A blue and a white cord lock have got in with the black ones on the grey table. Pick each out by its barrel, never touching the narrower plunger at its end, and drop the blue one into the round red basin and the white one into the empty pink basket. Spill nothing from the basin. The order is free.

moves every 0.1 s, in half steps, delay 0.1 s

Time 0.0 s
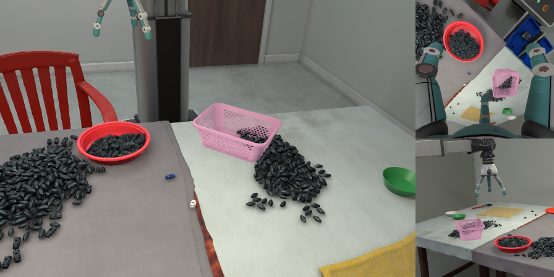C532 R447565499500600500591500541142t500418647i571541647m429541647e451503524

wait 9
R501500497
R507500489500506500500t500504500i497498500m503498500
R515500477500512500500t500507500i494496500m506497500
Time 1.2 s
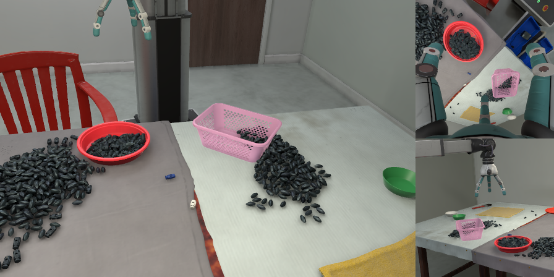C532 R447565499500600500591500541142t500418647i571541647m429541647e451503524

R526500459500520500500t500510500i492495500m508495500
R537500444500526500500t500510500i491495500m509495500
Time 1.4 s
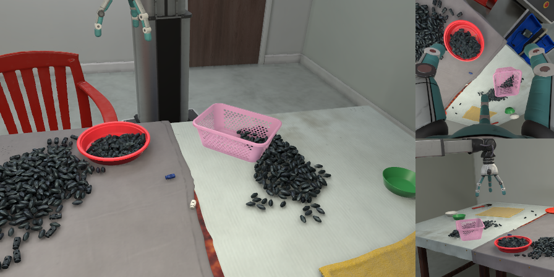C532 R448565498500600500592500538142t500421647i569540647m431540647e452503521

R545500431500532500500t500508500i491495500m509495500
R549500423500536500500t500506500i491495500m509495500
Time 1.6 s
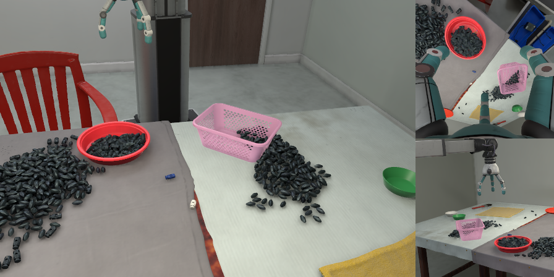C532 R451565493500600500595500530129t500427647i563536647m437536647e455503516

R552500420500538500500t500505500i491495500m509495500
R552500420500538500500t500506500i491495500m509495500
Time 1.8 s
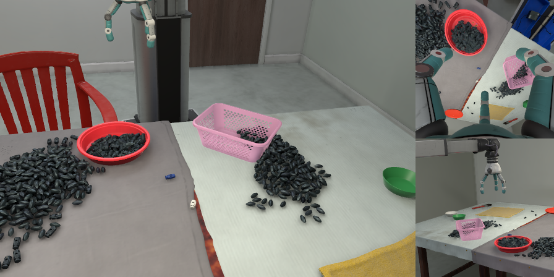C532 R457565483500600500599500514114t500434647i556532647m444532647e460503507

R552500420500538500500t500507500i491495500m509495500
R552500420497538499500t500508500i491495500m509494500
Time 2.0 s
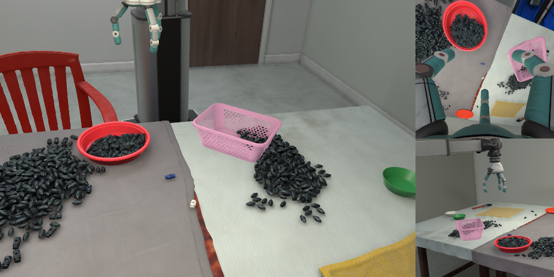C532 R463565474500600501600500500104t500437647i551529647m449529647e465503499

R552500420497538499500t500508500i490495500m510494500
R550500420500538500500t500508500i490494496m510494496
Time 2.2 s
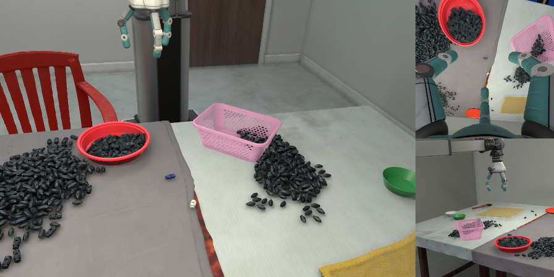C532 R469565465500600500599500486092t500442647i545526647m455526647e470503490

R552500420500538500500t500508500i490494492m510494492
R550500422500538500500t500508500i490494489m509495489
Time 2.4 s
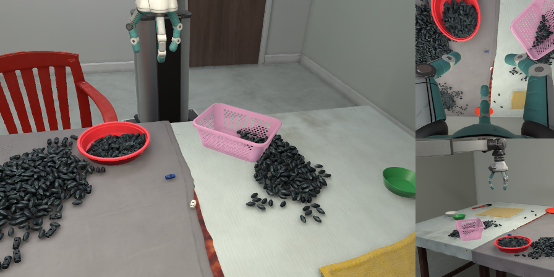C532 R473565459500600500597500475082t500446647i541524647m459523647e475503481

R546500428500534500500t500508497i491495489m509495489
R541500436499530498500t500509493i492495493m509495493
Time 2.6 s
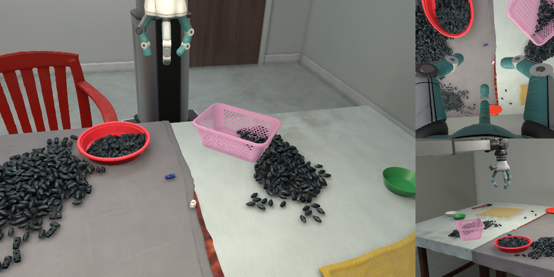C532 R480565448500600500591501458064t500452647i532518639m468518639e480503473

R530500453497522499500t500510490i492495497m509495497
R520500472498514501500t500510489i495497499m505497499
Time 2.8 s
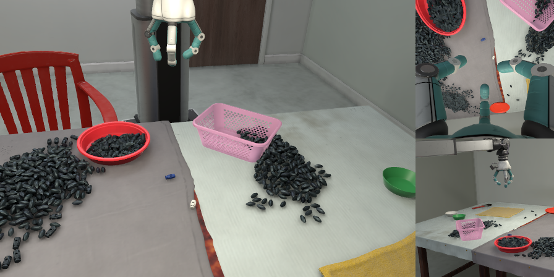C532 R485565441500600501585500448052t500458644i526515633m474515633e484503466

R510500488500508500500t500510493i495497500m504498500
R503500497t500509496
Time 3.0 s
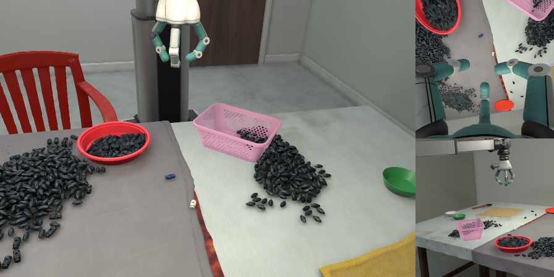C532 R487565438500600500582500443041t500466637i522513633m478512633e487503462

Rt500507499i498499500m502499500
Rt500505499
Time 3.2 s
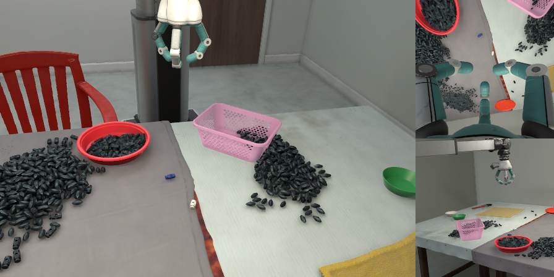C532 R488565437500600500581500442034t500472633i520511633m480512633e487503462

Rt500495501i497498498m503498498
Rt500502500i500501500m501500500
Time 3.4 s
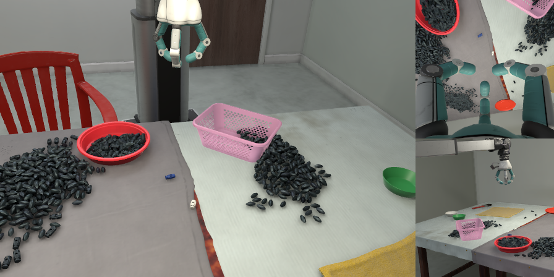C532 R488565437500600500581500442031t500475633i519511633m480511633e487503462

R500504500i501500500m499500500
R500512500i501501501m499501501e500512500
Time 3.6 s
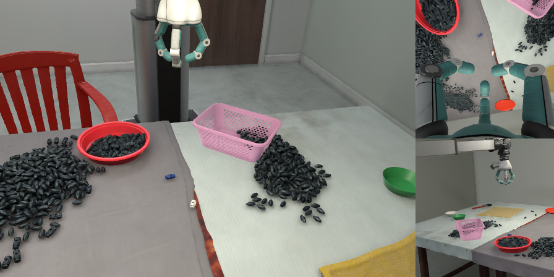C532 R488565437500600500581500442030t500473633i518510632m482511632e487503462

R500522500e500522500
R500530500e500530500
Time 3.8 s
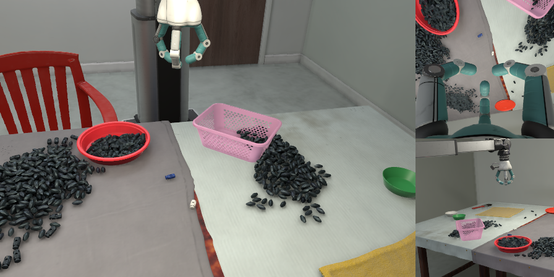C532 R488566437500600500581500442029t500477633i519511632m481511632e487505462

R500538500e500538500
R500546500e500542500
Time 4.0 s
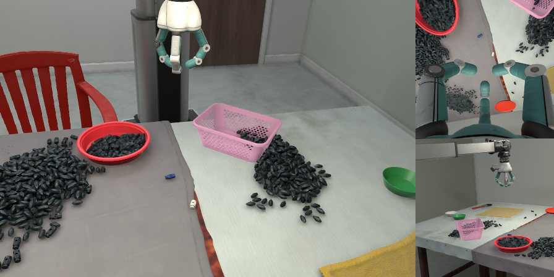C532 R488569437500600500581500442029t500477633i519511633m481511633e487508462

R500554500e500544500
R500558500e500544500
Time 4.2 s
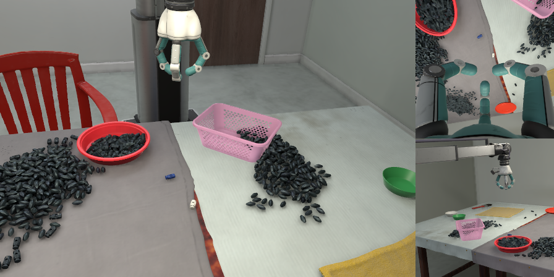C532 R488574437500600500581500442029t500477633i519511633m481511633e487512462

R500558500e500544500
R500556500e500544500
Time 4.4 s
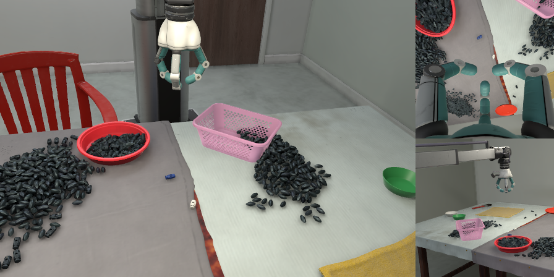C532 R488579437500600500581500442029t500477633i519511633m481511633e487518462

R500558500e500544500
R500558500e500544500
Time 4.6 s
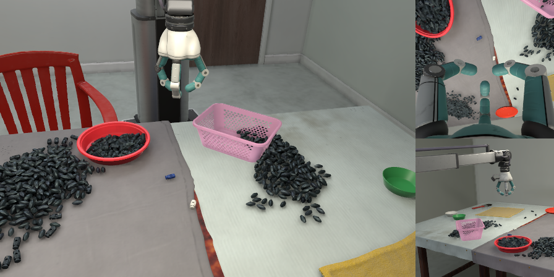C532 R488584437500600500581500442029t500477633i519511633m481511633e487523462

R500556500e500544500
R500556500e500544500
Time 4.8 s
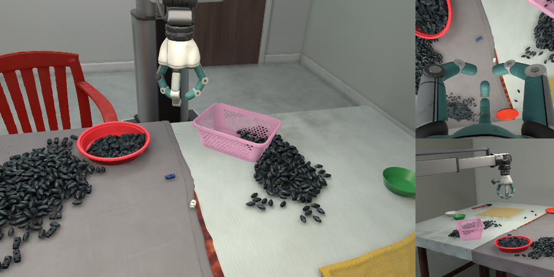C532 R488589437500600500581500442029t500477633i519511633m481511633e487528462

R500556500e500544500
R500556500e500544500
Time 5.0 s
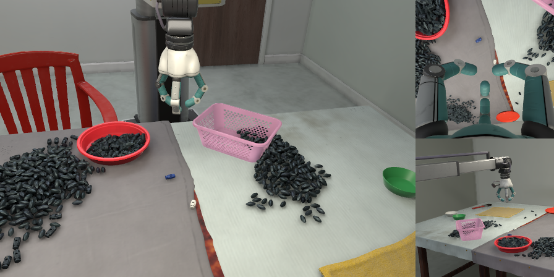C532 R488594437500600500581500442029t500477633i519511633m481511633e487533462

R500556500e500544500
R500556500e500544500
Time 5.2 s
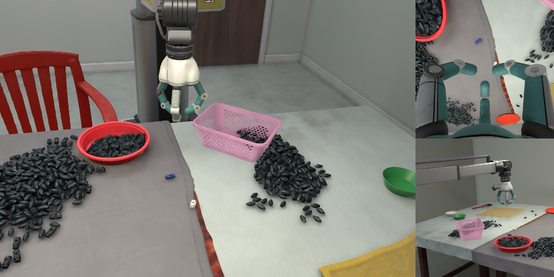C532 R488599437500600500581500442029t500477633i519511633m481511633e487538462

R500556500e500544500
R500558500e500544500
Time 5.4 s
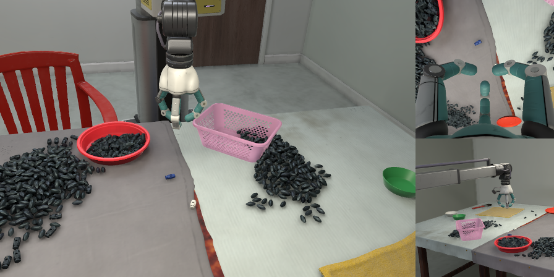C532 R488604437500600500581500442029t500477633i519511633m481511633e487543462

R500556500e500544500
R500558500e500544500
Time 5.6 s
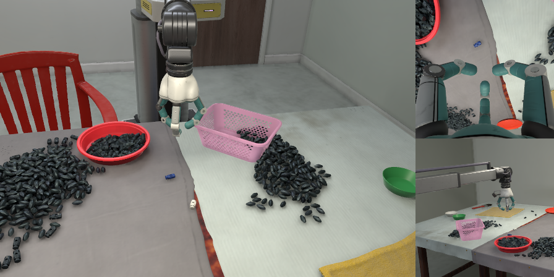C532 R487609437500600500581500442029t500477633i519511633m481511633e487548462

R500558500e500544500
R500556500e500544500
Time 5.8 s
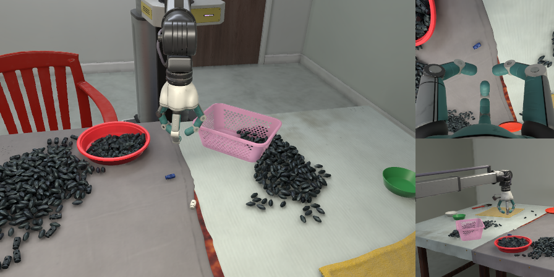C532 R487613437500600500581500442029t500477633i519511633m481511633e487553462

R500556500e500544500
R500558500e500544500
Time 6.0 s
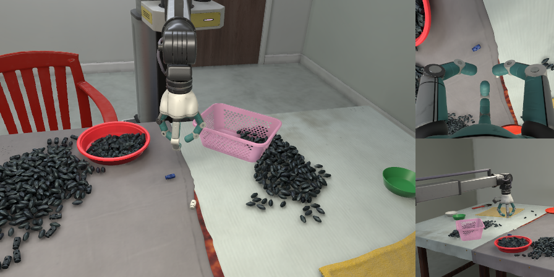C532 R487619437500600500581500442029t500477633i519511633m481511633e487558462

R500558500e500544500
R500554500e500544500
